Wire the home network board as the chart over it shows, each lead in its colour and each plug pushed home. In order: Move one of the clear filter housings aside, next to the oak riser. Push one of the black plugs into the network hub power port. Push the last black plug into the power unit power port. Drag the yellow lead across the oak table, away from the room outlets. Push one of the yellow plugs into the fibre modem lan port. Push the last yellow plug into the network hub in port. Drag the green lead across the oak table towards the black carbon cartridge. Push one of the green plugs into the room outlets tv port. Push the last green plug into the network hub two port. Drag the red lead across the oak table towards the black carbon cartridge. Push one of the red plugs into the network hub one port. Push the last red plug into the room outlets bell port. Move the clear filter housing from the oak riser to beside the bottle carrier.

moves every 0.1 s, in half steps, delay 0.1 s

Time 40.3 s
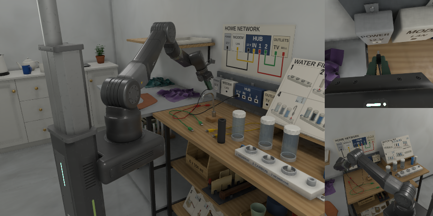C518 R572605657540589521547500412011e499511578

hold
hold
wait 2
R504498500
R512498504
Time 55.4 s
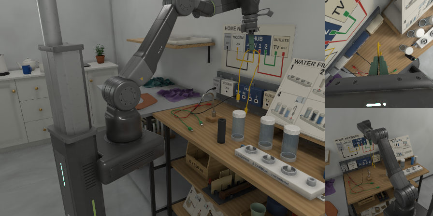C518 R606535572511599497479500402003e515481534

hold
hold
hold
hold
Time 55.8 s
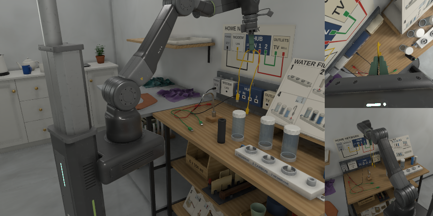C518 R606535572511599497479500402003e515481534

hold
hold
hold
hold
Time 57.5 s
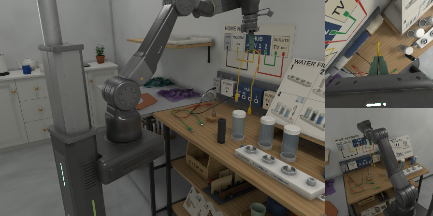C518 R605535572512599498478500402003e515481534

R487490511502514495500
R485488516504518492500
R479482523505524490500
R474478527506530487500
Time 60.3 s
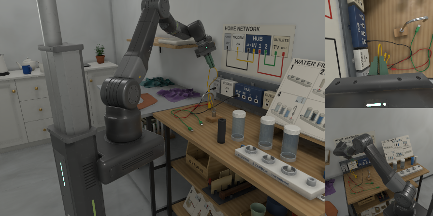C518 R566565619538592486416528454003e491483558

R447564473
R443560472499500503500
R442558470
R441560469499502503500
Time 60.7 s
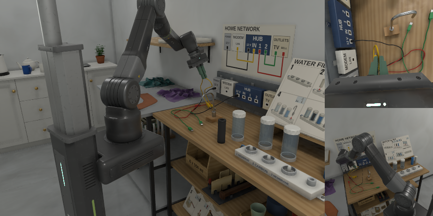C518 R554579613537592486415527454003e487480557

R439560469500502504500
R440560471498500505500
R443560472498500505500
R445560472500500506500
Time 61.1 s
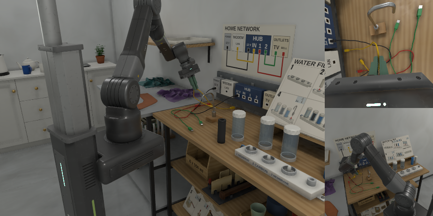C518 R541593607535592484415524454003e483479557

R449560472500498506500
R452560475501498508500
R456558478503500507500
R461554481503500507500
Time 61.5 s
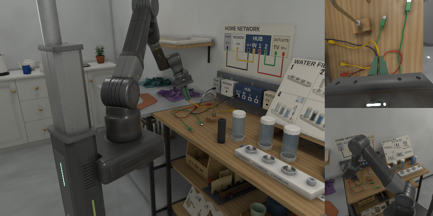C518 R530607602530594485414520453003e480481561

R468550482503498507500
R473544485505498507500
R478536487505500507500
R482532492505500507500
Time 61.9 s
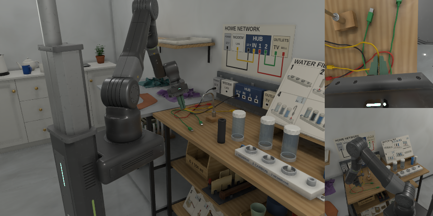C518 R523618598525596488413517453003e480484564

R487526494505498507500
R492518495
R493512494
R494508496501500502500
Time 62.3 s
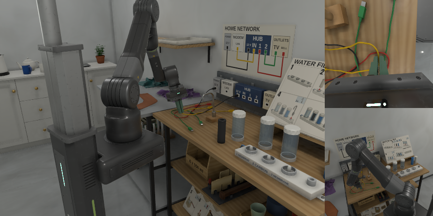C518 R521623597522597490413515453003e480486566

hold
hold
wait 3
R502500495
hold
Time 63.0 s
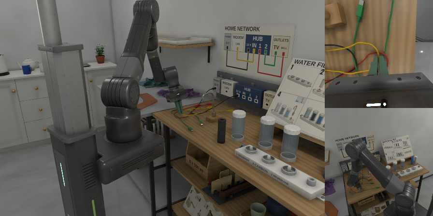C518 R520624597521597490413514453003e481487567

hold
hold
R491500504501508504500
R481500511502518510500
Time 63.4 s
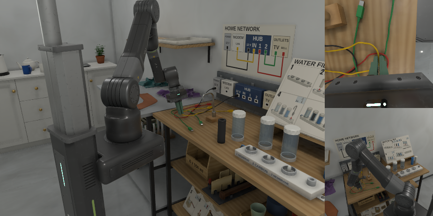C518 R521624597521597490413514453003e481487567

R466500523504530518500
R452502531505542524500
R447502535507548525500
R449502536509548524500
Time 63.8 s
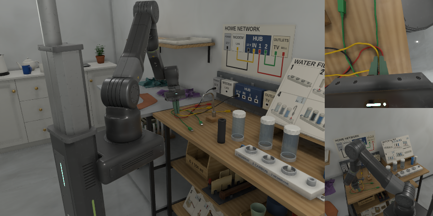C518 R514625601507599489403504474003e480488568

R462500529509538518500
R477500517507524512500
R488500507
R497498499501504502500
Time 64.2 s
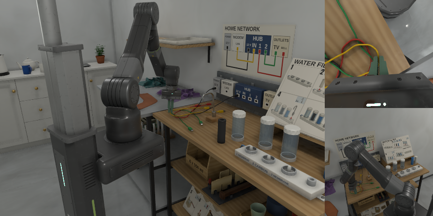C518 R505625608491599495400491502003e480489569

hold
R501498497
R499498498500498500525
hold
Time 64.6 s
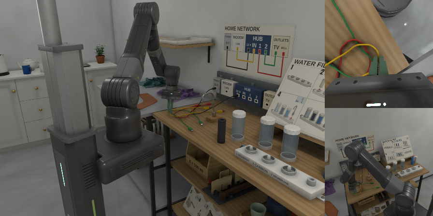C518 R505625608490599496401490504003e480489569

hold
hold
hold
hold
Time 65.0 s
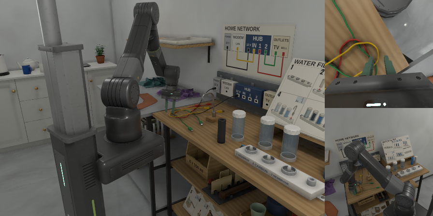C518 R504625608490599495401490503028e480489569

hold
R499490498
R499480496
R503464497499492498500
R509450501497480499503
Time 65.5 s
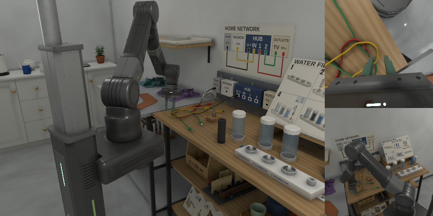C518 R504622608490599495401490502028e480488568

R519438506495468498500
R529428510492458496505
R541428512492448496500
R551436517492440495500
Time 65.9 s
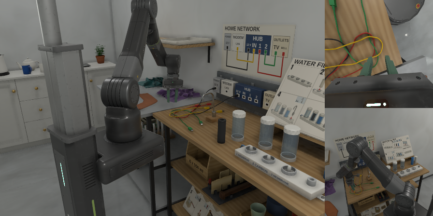C518 R510608610495599489403492476033e479483563

R556450519491438493500
R561464520492438490500
R565480520494438489500
R568490522494436489500
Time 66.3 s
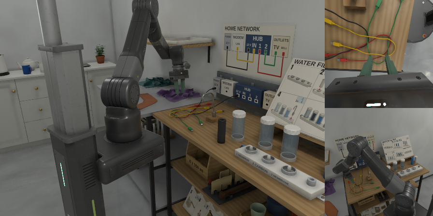C518 R523598615507598483425494434033e480483563

R570496523496436489500
R569500525498438488500
R569498525500438487500
R570498527500438489500
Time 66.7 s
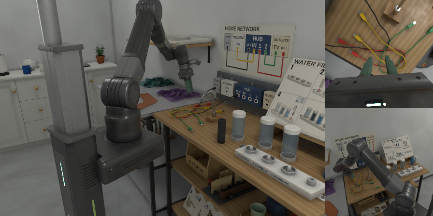C518 R538598621523597487464496407033e484487566

R569500525502438489500
R566502527504440488500
R560512524503448490500
R553524523504456492500
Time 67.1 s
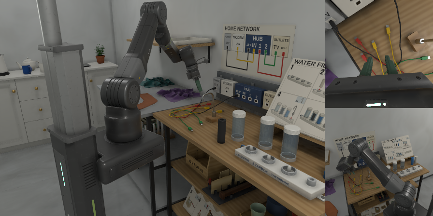C518 R553599627533594502509499400033e489489566

R543532518504468494500
R530534512503480497500
R517530504
R507522502502498499500
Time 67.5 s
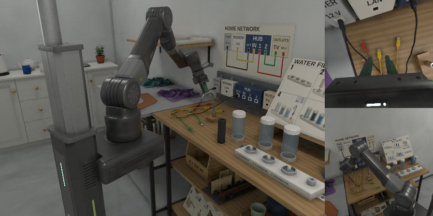C518 R562606631535593511530500404033e495495568

R502512499
hold
R499498498
hold
R499500498
R499512498
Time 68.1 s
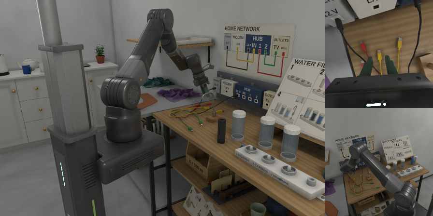C518 R562609632535593511530500405033e496497569

R501530497498498501500
R501552497
R502568499
R501568497501498502500
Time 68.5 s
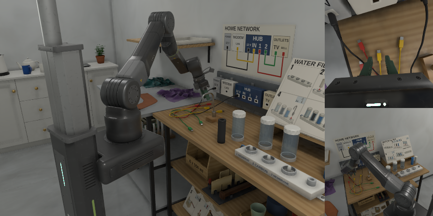C518 R562615632535593511531500405033e497501572

R501556497
R501534497
R499518498
hold
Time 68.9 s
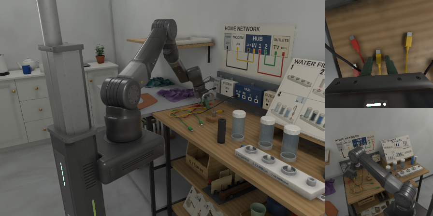C518 R563628632534593511531500405033e500508576

hold
R499498498500500500467
hold
hold
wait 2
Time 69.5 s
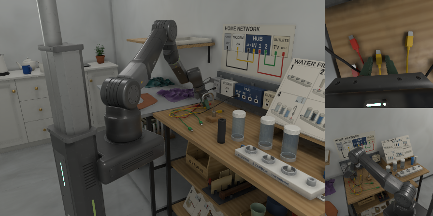C518 R563629632534593511531500405033e500509576

hold
hold
R501490497
R501478497
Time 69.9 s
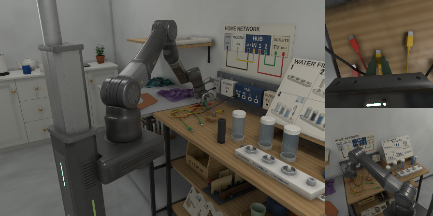C518 R563629632534593511531500405014e500509576

R499462496
R499450496
R499456498
R500468500
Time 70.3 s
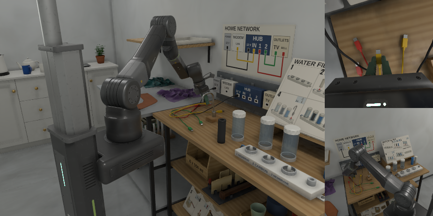C518 R563620632534593511531500405014e499504574

R499484498
R499494498
hold
hold
hold
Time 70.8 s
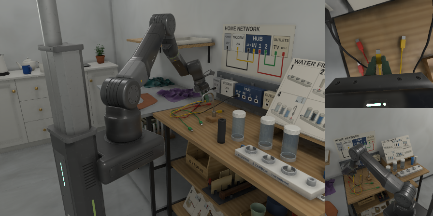C518 R563618632534593511531500405014e498502572

R499488498500498500500
R499476498499496498500
R501458497501494497500
R503442497502492495500
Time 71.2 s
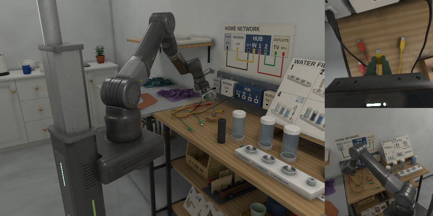C518 R563614632534593511533499406014e498500572

R516434496502490495500
R529436498502488495500
R543452501502488495500
R553472504502488495500
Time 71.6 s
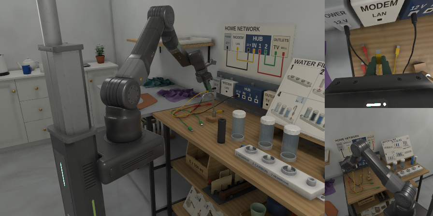C518 R568601632537592516541500409014e497494566

R557498504502490495500
R556516507502494495500
R543526507503496497500
R530526506
